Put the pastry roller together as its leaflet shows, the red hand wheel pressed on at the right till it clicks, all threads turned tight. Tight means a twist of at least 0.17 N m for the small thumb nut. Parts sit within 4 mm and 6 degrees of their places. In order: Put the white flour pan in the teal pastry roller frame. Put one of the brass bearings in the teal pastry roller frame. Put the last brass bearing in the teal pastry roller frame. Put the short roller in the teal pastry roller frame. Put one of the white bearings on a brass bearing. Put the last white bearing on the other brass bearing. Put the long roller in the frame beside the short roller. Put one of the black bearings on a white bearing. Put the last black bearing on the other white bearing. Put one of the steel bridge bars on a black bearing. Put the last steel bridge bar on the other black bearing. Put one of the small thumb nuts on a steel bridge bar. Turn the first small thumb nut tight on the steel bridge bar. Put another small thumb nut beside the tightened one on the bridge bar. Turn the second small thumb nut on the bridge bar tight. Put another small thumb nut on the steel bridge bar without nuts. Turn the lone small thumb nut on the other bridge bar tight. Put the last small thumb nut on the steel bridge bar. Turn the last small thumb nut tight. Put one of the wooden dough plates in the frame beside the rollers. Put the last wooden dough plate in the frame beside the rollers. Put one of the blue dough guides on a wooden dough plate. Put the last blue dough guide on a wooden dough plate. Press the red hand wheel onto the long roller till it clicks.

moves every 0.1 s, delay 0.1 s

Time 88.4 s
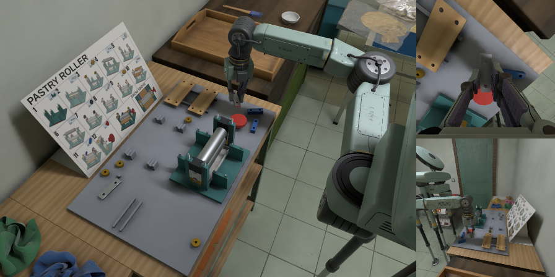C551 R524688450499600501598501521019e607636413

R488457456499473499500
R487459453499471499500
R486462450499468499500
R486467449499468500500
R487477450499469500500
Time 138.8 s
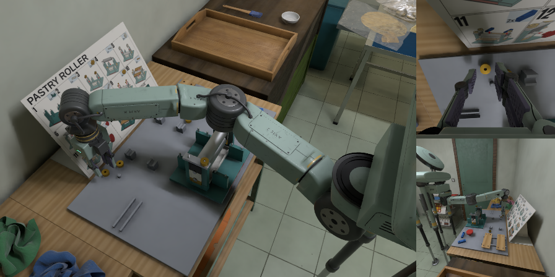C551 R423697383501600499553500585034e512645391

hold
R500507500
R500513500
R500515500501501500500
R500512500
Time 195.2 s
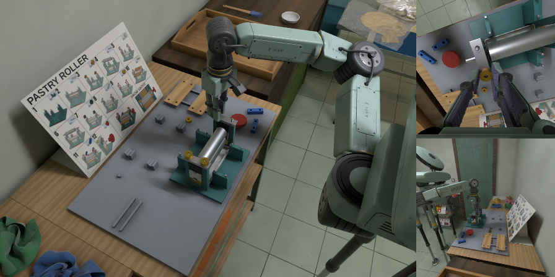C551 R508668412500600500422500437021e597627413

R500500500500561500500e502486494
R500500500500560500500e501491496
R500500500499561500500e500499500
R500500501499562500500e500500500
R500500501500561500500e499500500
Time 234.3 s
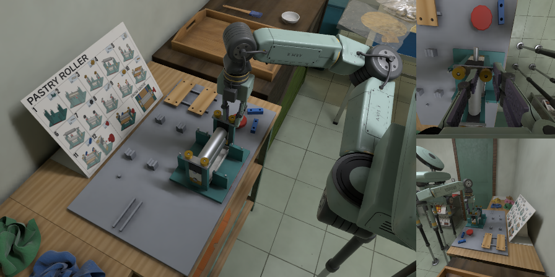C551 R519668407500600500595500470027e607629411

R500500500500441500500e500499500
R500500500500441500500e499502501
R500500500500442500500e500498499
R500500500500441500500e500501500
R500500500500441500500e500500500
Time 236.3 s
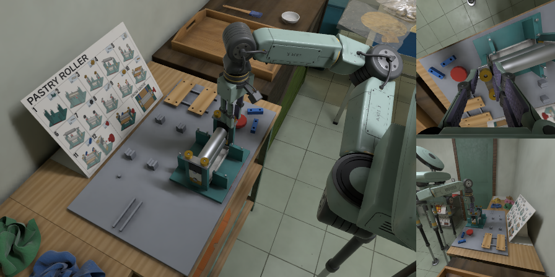C551 R519668407500600500431500428027e606629411

R500500500500463500500
hold
hold
hold
R500500500500500500493
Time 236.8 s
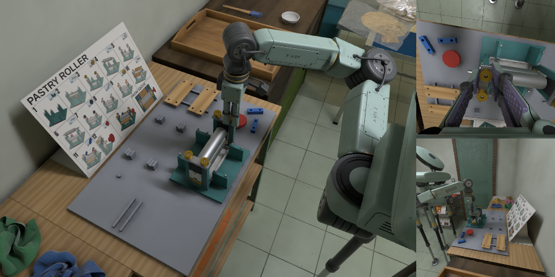C551 R519668407500600500467500405021e605633413

R500500500500500500504
hold
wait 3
R500500500500524500500
R500500500500547500500e507477490
R500500500500557500500
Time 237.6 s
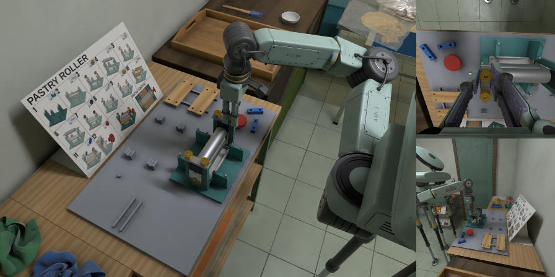C551 R519668407500600500447500415021e606632412

R500500500500558500500
R500500500500560500500e503486493
R500500500500560500500e501493497
R500500500500559500500e500498499
R500500500500559500500e499504502
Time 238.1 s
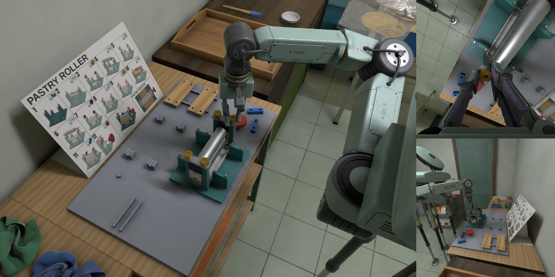C551 R519668407500600500400500504021e608622408

R500500500500559500500e499500500
R500500500500558500500e499499500
R500500500500559500500e499498499
R500500501500558500500e500498499
R500500501500558500500e499502501
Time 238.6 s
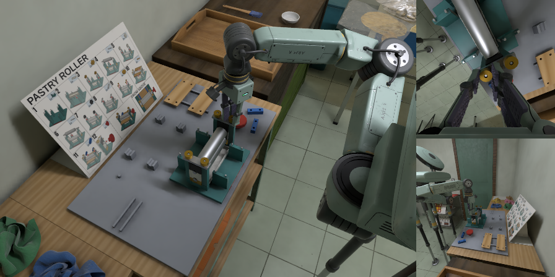C551 R519668407500600500455500589021e608622408

R500500501500559500500e500500500
R500500500500559500500e500500500
R500500500500559500500e499503502
R501500500500560500500e500500500
R501500500500558500500e501499499
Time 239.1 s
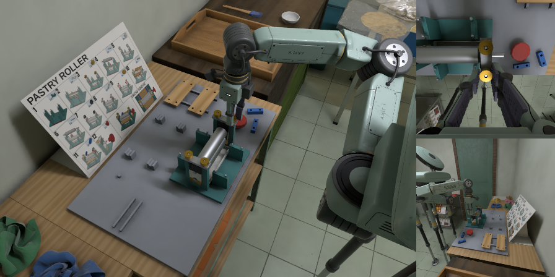C551 R519669407500600500556500583021e608622408

R501500500500558500500e501499499
R501500500499559500500e500499499
R501500500499559500500e500502501
R501500500500560500500e500500500
R501500500500559500500e500500500
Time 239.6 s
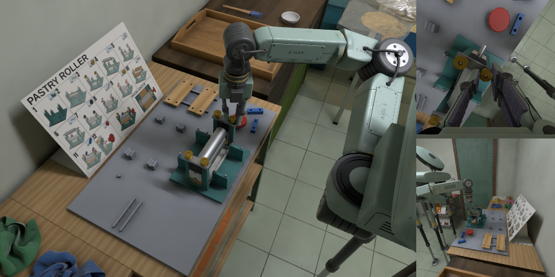C551 R519669407500600500600500491021e608622408

R501500500500558500500e500503501
R501500500500559500500e500499499
R501500500500555500510e501494497
R500500500500537500506e501497499
R500500499500513500500e499505503
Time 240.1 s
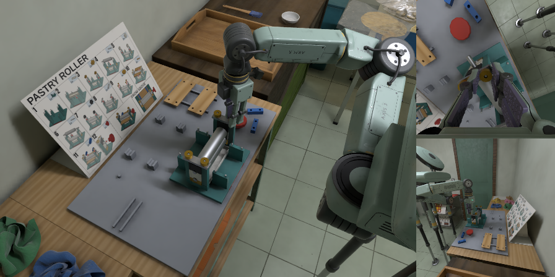C551 R519669407500600500546500411025e608621407

R500500500500481500500
R500500500500457500500
R500500500500446500500
R500500500500443500500e495515507
R500500500500442500500e498504502
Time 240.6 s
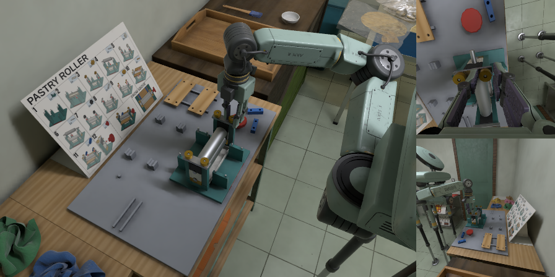C551 R519668407500600500586500448027e607628411

R500500500500443500500e500495498
R500500500500444500500e499499500
R500500500500443500500e500498499
R500500500500443500500e499500500
R500500500500444500500e500498499
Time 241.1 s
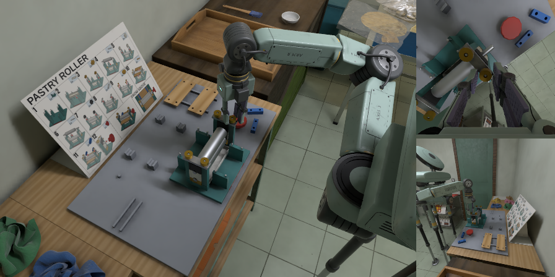C551 R519669407500600500588500547027e607629411

R499500500500442500500e499504502
R500501500500442500500e499502501
R500500500500442500500e501498499
R501500500500444500500e500500500
R500500500500443500500e501498499
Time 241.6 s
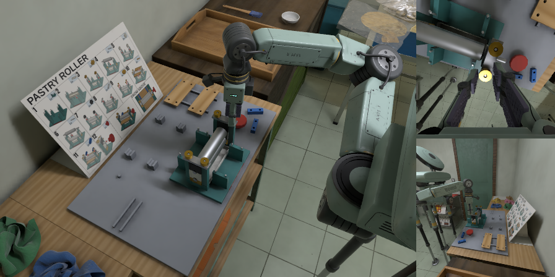C551 R519669407500600500504500600027e606629411

R500500500500443500500e499502501
R500500500500444500500e500500500
R500500500500444500500e500502501
R500500500500442500500e501500500
R500500499500443500500e501497499
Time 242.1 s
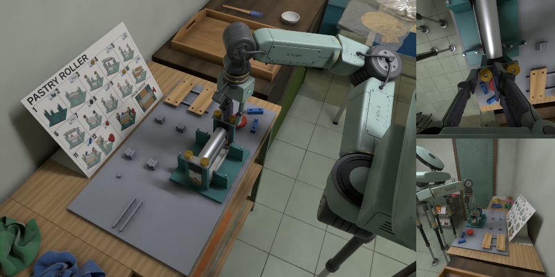C551 R519669407500600500417500556027e606629411

R500500500500443500500e500500500
R500500500500444500500e500498499
R500500500500443500500e499503501
R500500500500443500500e500500500
R500500500500442500500e500500500
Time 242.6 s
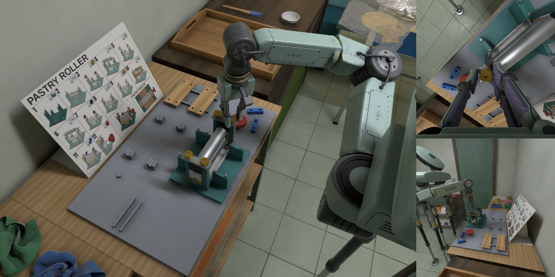C551 R519668407500600500410500456027e606629411

R500500500500448500473e501496498
R500500500500466500500
R500500500500487500500
hold
hold
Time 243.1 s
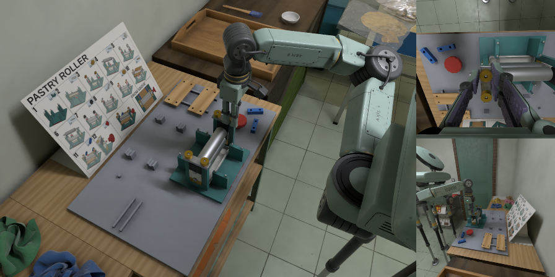C551 R519669407500600500452500413021e607629411

hold
hold
hold
R499500500500524500500e503486494
R499500500500548500500
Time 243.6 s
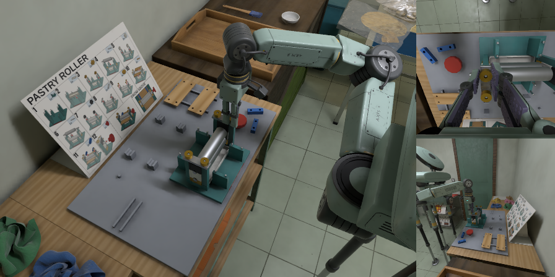C551 R519669407500600500449500414021e606629411

R500500500500559500500e505479490
R500500500500559500500e502489494
R500500500500559500500e500500500
R500500501500559500500e500500500
R500500501500559500500e500498499
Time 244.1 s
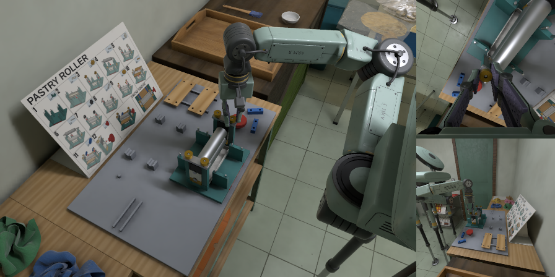C551 R519669407500600500400500502021e608622408

R500500501500560500500e500499499
R500500501500560500500e500499499
R500500501500560500500e499501501
R500500501500561500500e498505503
R501500501500560500500e501499499
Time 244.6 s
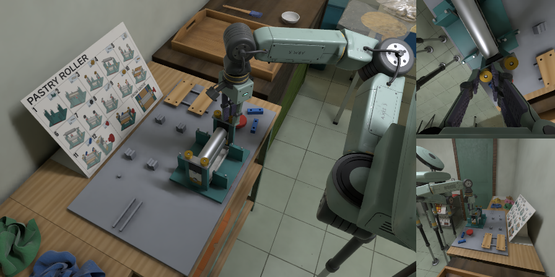C551 R519669407500600500455500589021e608622408

R501500501500560499500e500498499
R501500501500560499500e500497499
R501500500500559500500e500498499
R501500500500561500500e500502501
R501500500500560500500e499504502
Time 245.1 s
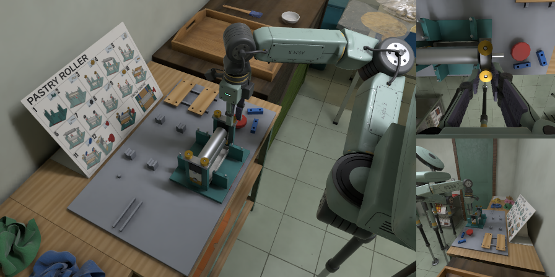C551 R519669407500600500557500582021e608621407

R501500500499560500500e500500500
R501500500499560500500e500501500
R501500500500561500500e501497498
R501500500500560500500e500499499
R501500499500556500500e500500500
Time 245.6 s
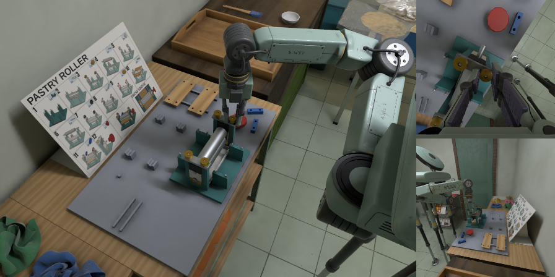C551 R519669407500600500599500488021e608622408

R501500499499536500500
hold
hold
hold
R500500499500510500500e500498499
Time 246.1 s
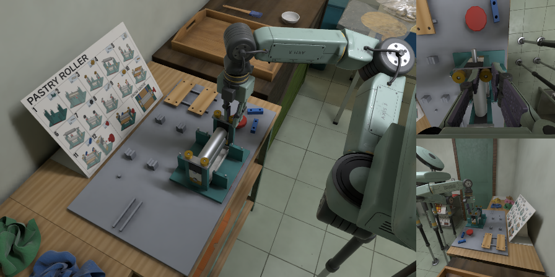C551 R519669407500600500585500448021e608621407

R500500499500520500500e499501501
R500500499500520500500e498507504
R500500500500516500500
R500500500500509500500
hold
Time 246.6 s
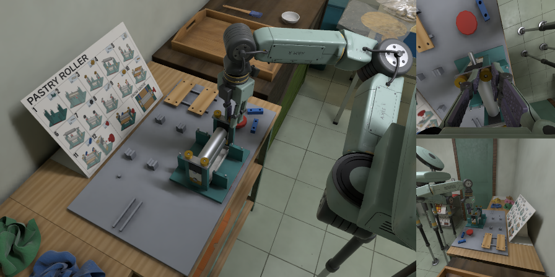C551 R519669407500600500568501427021e608623408

hold
R501500500499501500510
R501500500499501500507
hold
hold
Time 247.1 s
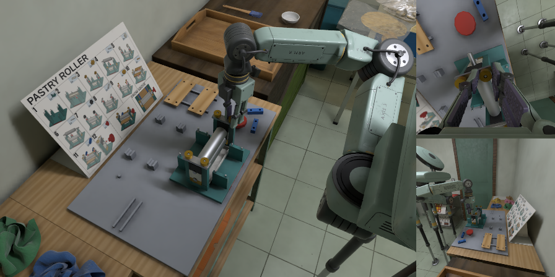C551 R519669407500600500567500426027e608622408

hold
hold
R499484501
R497471506500498499500e489497502
R490473524499495498500e477503509
R482489543498492496500
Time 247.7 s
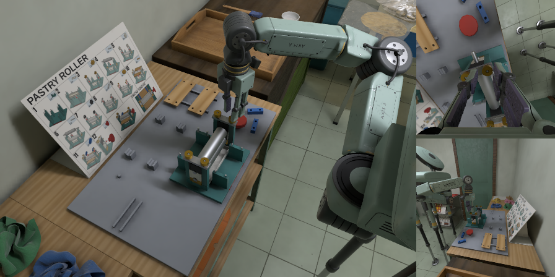C551 R518661409500600500569499427028e607621408

R478508553498491496500
R478523553498490496510
R479533552498490496500
R479537550498491496517
R479541549498491497500e464512507
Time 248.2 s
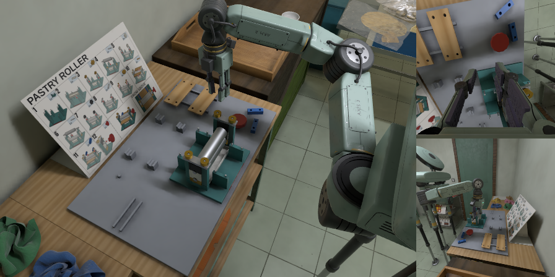C551 R508669435508600494579490440038e589627415

R481541546499491497512e464512505
R482543546499492497500
R483543541499492498521
R488537530500494499500
R493528519501496499500
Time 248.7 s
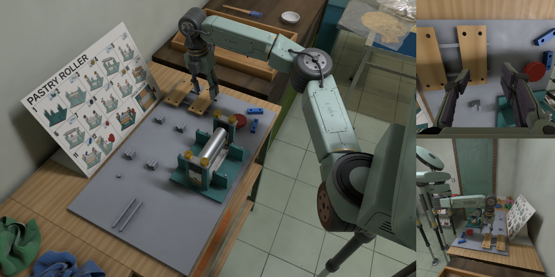C551 R498690458515599491586483452060e569637418

R496516510
R498506504501499500500
hold
hold
R500509500
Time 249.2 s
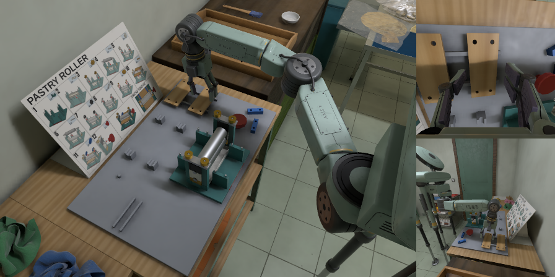C551 R497695461515598492587483454070e564641418

R500516500
R500518500
R500513500
R500507500
R500503500
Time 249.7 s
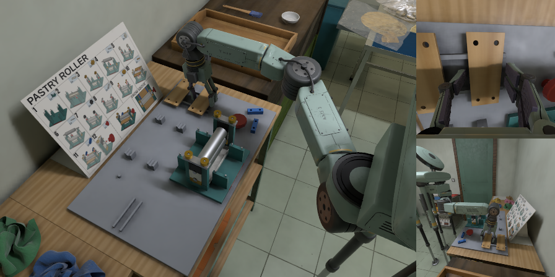C551 R497702461515598492587483454070e564644419

hold
hold
R500500499500500500478
hold
hold
hold
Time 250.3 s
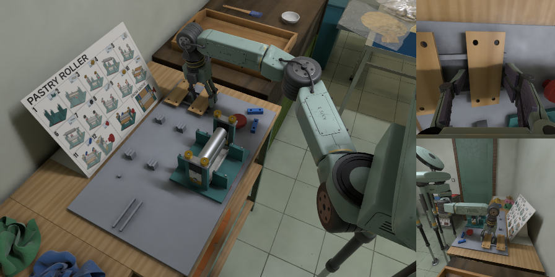C551 R497703461515598492587483454065e565644419

hold
hold
hold
hold
hold
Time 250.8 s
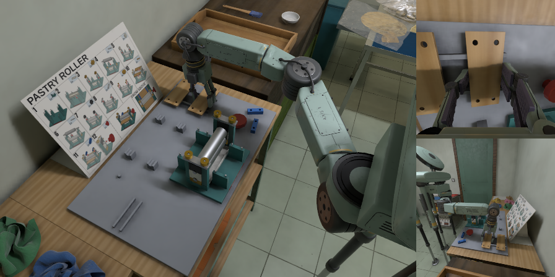C551 R497702461515598492587483454056e565644419

hold
R500489498
R499478493
R496467480
R493461467
R491459458
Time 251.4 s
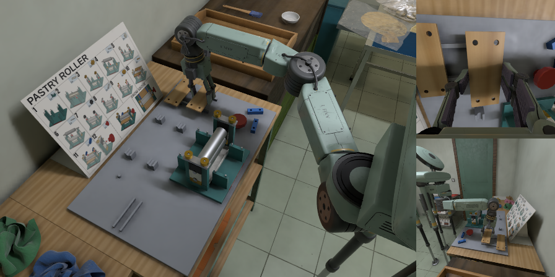C551 R496693456515599493587483454056e566640418

R491460454
R491461451
R490461449
R491464449
R491467447
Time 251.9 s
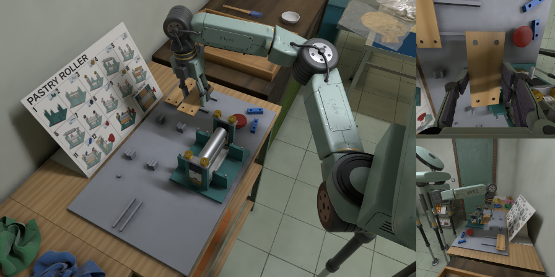C551 R491672431515599493587483454056e568628415

R492473445
R492480443
R496501447
R500523457e502508504
R504538473
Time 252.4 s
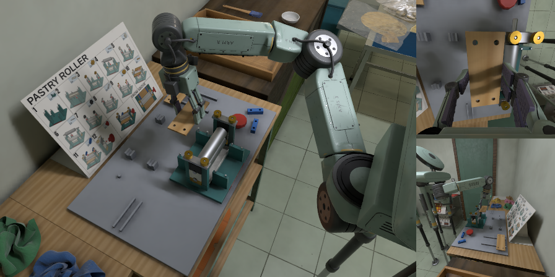C551 R488665403516599493587483454056e567619412

R505542488
R505534496
R504524498
R502511499
R501504500
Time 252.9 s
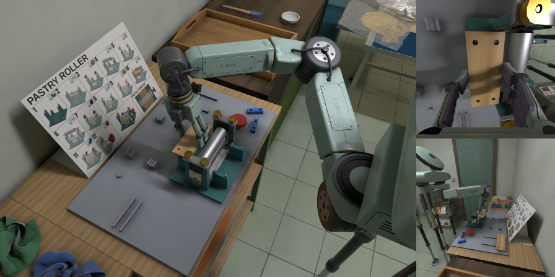C551 R490681398516598492587483454056e569626415

hold
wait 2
R501501499
R502503499
R501504499
R501505500
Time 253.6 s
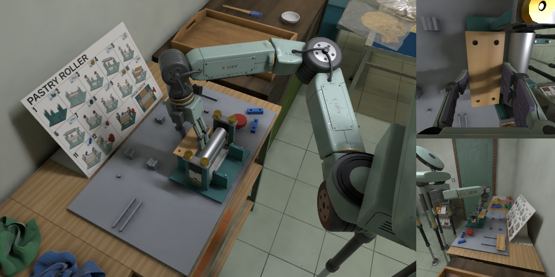C551 R490682398515599492587483454056e570627415

R500506500
R500506500
R500505500
R501505499
R500505500
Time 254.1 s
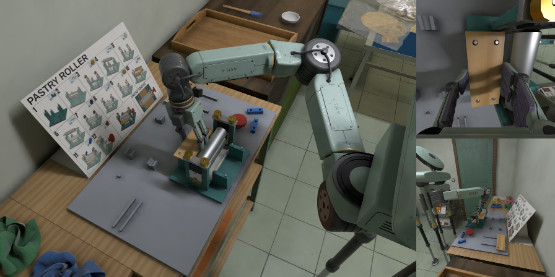C551 R490685398516598492587483454056e570628416

R500505500
R500505500
R500505500
R500504500
hold
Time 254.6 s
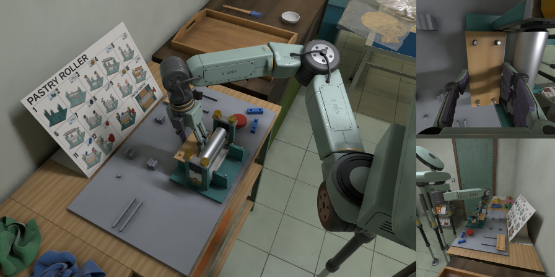C551 R490688398516598492587483454056e570629416

hold
R500501500500501500510
R500501500500501500505
hold
hold
hold
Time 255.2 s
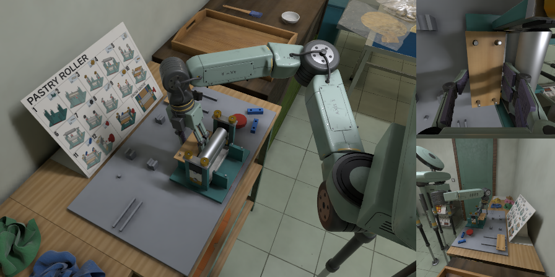C551 R490688398516598492587482454061e570630416

R500499500
hold
R500499500
R500499500
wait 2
R498488504500500501500
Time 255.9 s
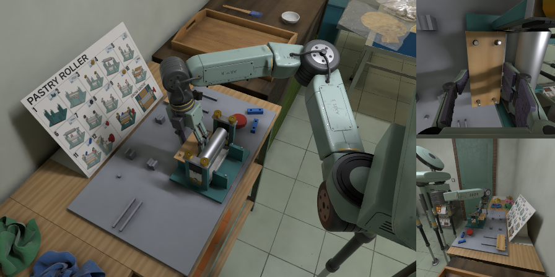C551 R490687398515598492587483454061e570629416

R495476511501500501500
R491475528502500503500
R488482545503500505500
R488490556503500507500
R488497559504499507500e500509503
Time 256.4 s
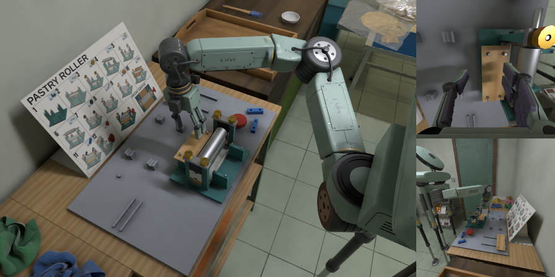C551 R487678409511599494588487453062e570626415

R488502559504500507500
R488506559504500507500
R489509559505500508500
R490511558505500508504
R490515558505500508500
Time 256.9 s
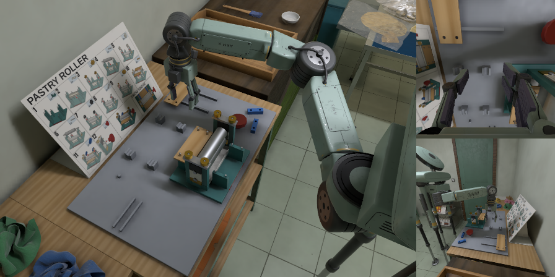C551 R481679439499600500588501453062e568632416

R490518557505500507508
R491523553505500507500
R491526547504500506500
R494528534503500504500
R496524518502500503500
